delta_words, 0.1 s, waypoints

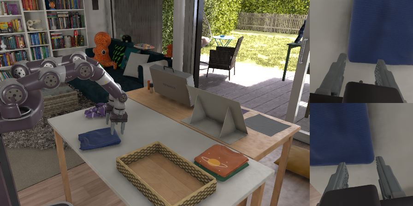R -224 722 1316, -14 99 -5, 93 15 33, 49. L -277 725 1450, -16 99 -5, -93 -17 -34, 50. Base. Camera 1602, 0 38 93, 100 0 0

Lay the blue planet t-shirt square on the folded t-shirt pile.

R right 7 down 23 away 3 tipleft 1 L right 7 down 23 away 3 tipaway 0 B499500500
